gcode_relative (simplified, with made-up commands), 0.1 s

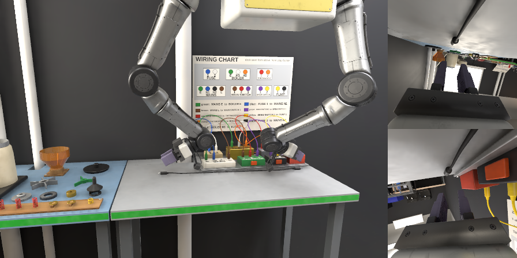R 148 -210 66, 26 -84 -48, 96 29 2, 26. L 179 337 66, 3 88 -48, -100 3 -1, 26. Base. Camera -770 379 368, 97 -16 -19, -16 -99 0

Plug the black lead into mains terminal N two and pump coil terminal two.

T1 G91 G1 X-0.6 Y-0.1 Z-0.3
T2 G91 G1 X0.6 Y0.0 Z0.4
